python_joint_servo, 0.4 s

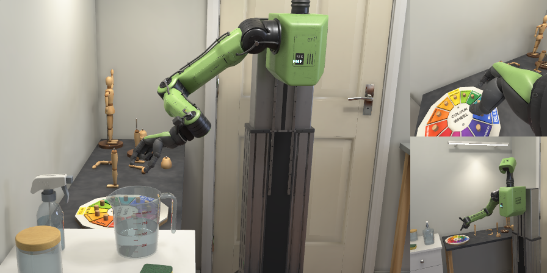R joints -19 53 110 -110 163, 300 -565 146, 34 -54 -77, -78 -62 9, 34, tips 15 13 124, 15 80 126, 6 44 74, -10 40 66. Torso joints 788. Base. Camera 1818 -579 651, -96 14 -26, 14 99 2
arm.servo_j([-0.330, 0.930, 1.918, -1.923, 2.847])
arm.gripper.move(0.034)
arm.move_thumb(0.015, 0.013, 0.124)
arm.move_index(0.015, 0.080, 0.126)
arm.move_middle(0.006, 0.044, 0.074)
arm.move_ring(-0.010, 0.040, 0.066)
torso.move(0.788)
base.move(0.000, 0.000, 0.000)

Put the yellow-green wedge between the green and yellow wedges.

finish()
